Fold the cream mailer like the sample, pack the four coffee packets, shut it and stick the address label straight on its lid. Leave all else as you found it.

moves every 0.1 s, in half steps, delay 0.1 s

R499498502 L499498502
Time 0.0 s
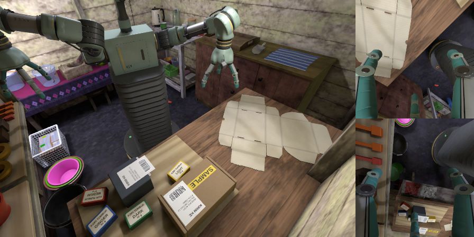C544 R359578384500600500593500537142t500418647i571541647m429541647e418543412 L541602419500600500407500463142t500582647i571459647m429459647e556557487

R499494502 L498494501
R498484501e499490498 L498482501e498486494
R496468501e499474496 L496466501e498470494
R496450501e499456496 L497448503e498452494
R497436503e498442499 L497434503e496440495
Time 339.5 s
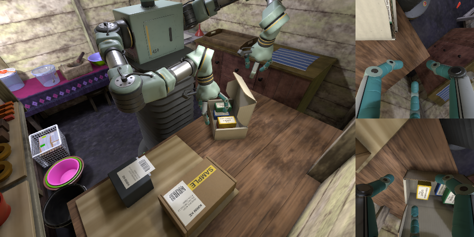C544 R529621387519597487537505593098t500443647i549528647m451529646e461566352 L585601435504595531445476580057t500537647i531482646m468482646e593520482

R503502551479452513500
R505500553477452513500t500498500i502501500m498501500e559494529
R512502553477452513500
R530506554480458510500
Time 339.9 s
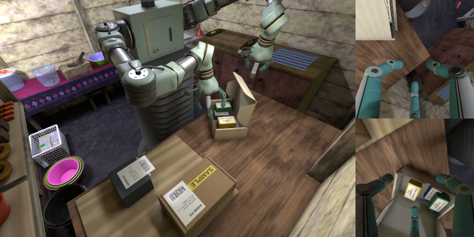C544 R530622394516597480511518598102t500441647i551529647m449530646e471565357 L585601435504595531445476580057t500537647i531482646m468482646e593520482

R556510554488470508500
R580516553493484504500
R595524553e581534570
R588534545e568548567
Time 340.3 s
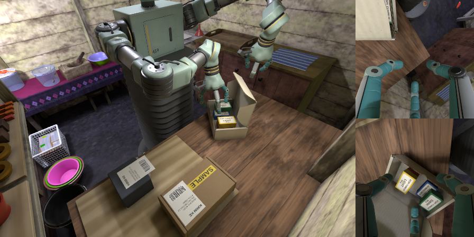C544 R540625403516596476497524597103t500440647i551530647m449530646e483566366 L585601435504595531445476580057t500537647i531482646m468482646e593520482

R567548535
R538546522
R516532512
hold
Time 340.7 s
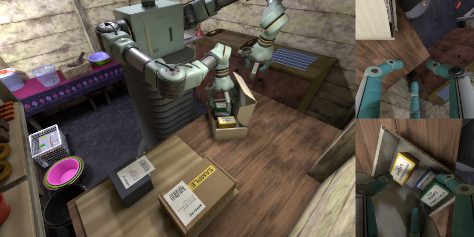C544 R549632407515596476497524597103t500440647i551530647m449530646e489573373 L585601435503595531445476580057t500537647i531482646m468482646e593520482

R499502502
hold
hold
R499510504
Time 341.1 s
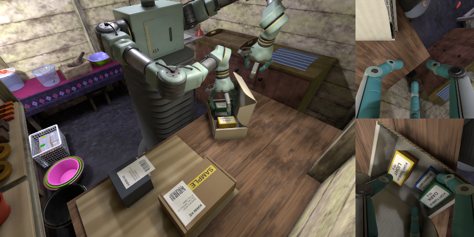C544 R550632408516596476497524597103t500440647i551530647m449530646e489574373 L585601435504595531445476580057t500537647i531482646m468482646e593520482

R500520506
R501530510
R501528512
R500526515
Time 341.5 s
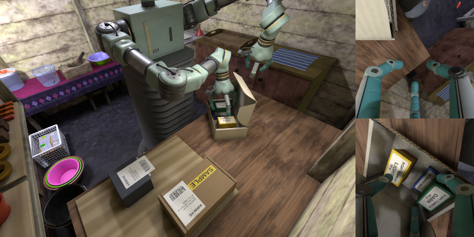C544 R550636409516596476498524597103t500440647i551530647m449530646e490577375 L585601435504595531445476580057t500537647i531482646m468482646e593520482

R498520515
R497514511
hold
hold
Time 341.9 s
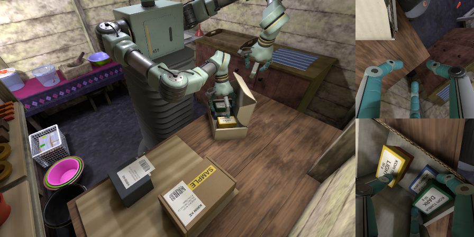C544 R550639411516596476497524597103t500440647i551529647m449530646e490579376 L585601435504595531445476580057t500537647i531482646m468482646e593520482

Rt500503500i497499500m503498500
Rt500505500i495498500m505497500
Rt500509500i490495500m510494500
Rt500512500i486492500m514492500
Rt500498500i501501500m498501500
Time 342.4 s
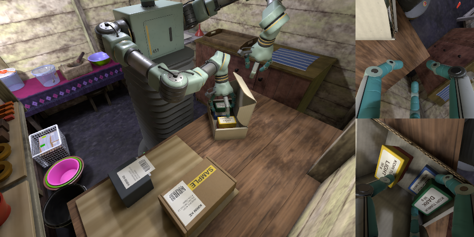C544 R550640411516596477497524597091t500447647i547526646m453526646e490580376 L585601435504595531445476580057t500537647i531482646m468482646e593520482

Ri503503500
Rt500493500i503505500m496505500
Rt500501500i499502500m501501500
Rm502499500
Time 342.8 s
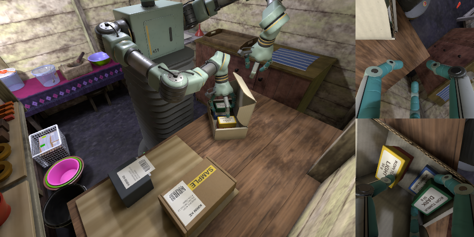C544 R550640411516596476497524597096t500443647i548527647m451528647e490579376 L585601435504595531445476580057t500537647i531482646m468482646e593520482

hold
Ri498501500m502499500
Rt500500499i498500500
Rt500503500i494497500m506497500
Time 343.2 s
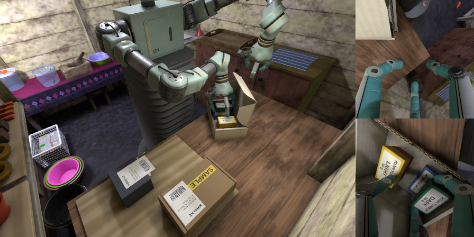C544 R550640411516596476497524597092t500447647i547527647m452527647e490579376 L585601435504595531445476580057t500537647i531482646m468482646e593520482

Rt500507500i489494500m511494500
Rt500510500i486492499m514492499
hold
Rt500505500m512496499
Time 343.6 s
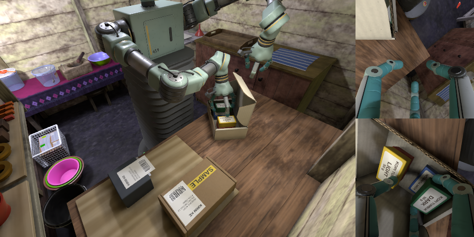C544 R550639410516596476498525597083t500453647i546522647m454522647e490579376 L585601435504595531445476580057t500537647i531482646m468482646e593520482

Rt500496500i498503500m503503500
Rt500495500
Rt500495500i497504500m504504500
Rt500497500i495503500m505503500
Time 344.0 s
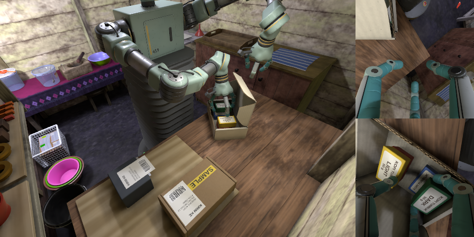C544 R550640411516596476497525597088t500450647i547525647m454525647e490579376 L585601435503595531445476580057t500537647i531482646m468482646e593520482

Ri494502500
hold
Rt500501500i493501500m506499500
Rm507499500
Ri492500499m507498499
R496498499t500501500i492499499m508498499
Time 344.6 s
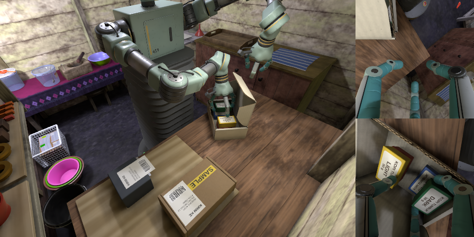C544 R550640411516596476497524597089t500449647i546527647m454527647e490579376 L585601435504595531445476580057t500537647i531482646m468482646e593520482

Rm508497499
Ri491498500m509497500
Rt500501500
Ri490498500m510497500
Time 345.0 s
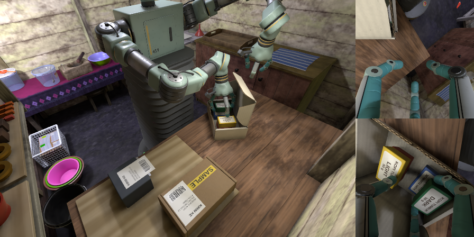C544 R550640410516596476497524597088t500449647i546527646m454526646e490580376 L585601435504595531445476580057t500537647i531482646m468482646e593520482

Rt500502500i490497500
R498496499i489497500m511498500
R496496495
R497496488i488497499
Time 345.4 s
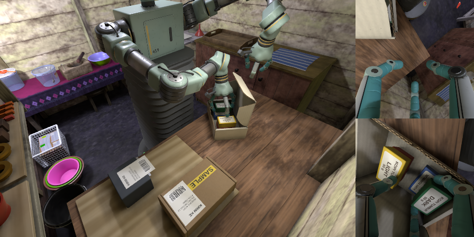C544 R550640410516596476497524597087t500450647i546526647m454525647e490579376 L585601435504595531445476580057t500537647i531482646m468482646e593520482

R495496485m512498499
R494496481i488496499
R494496479i488496499m513498499
R493496477t500499500i487497499
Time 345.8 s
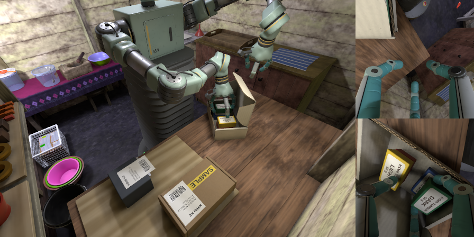C544 R550639407516596476497524597086t500451647i546525647m455525647e488579374 L585601435504595531445476580057t500537647i531482646m468482646e593520482

R493496477
R491498478i486497499m514498499
R494498485
Ri485497499
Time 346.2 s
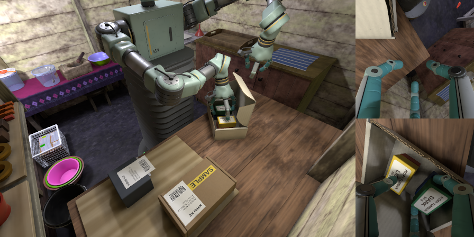C544 R549639404516596476498524597086t500450647i545525647m455525647e486580372 L585601435504595531445476580057t500537647i531482646m468482646e593520482

hold
Ri485497498m515497498
Ri484497498
Rm516497498
Rt500497500i486499499m513499499
hold
Ri487500499m513500499
hold
Rt500497500i490502499m510501499
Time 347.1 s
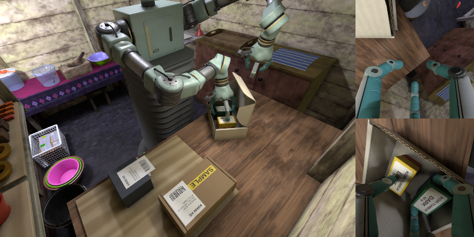C544 R549639404516596476497524597088t500448646i545525647m455526646e486580372 L585601435504595531445476580057t500537647i531482646m468482646e593520482

Rm510501500
Ri491502500m509501500
hold
Ri492500500m509500500
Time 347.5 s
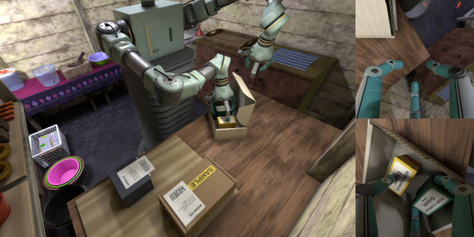C544 R549639404516596476497524597092t500445647i546529647m454528647e486580372 L585601435504595531445476580057t500537647i531482646m468482646e593520482

Rm508499500
Rt500497500i495501500m505500500
R498498501i496501500m504500500
Rm504500500
Ri497501500m503500500
Ri498500500m502500500
Ri499500500
Rm501500500
Ri500501500
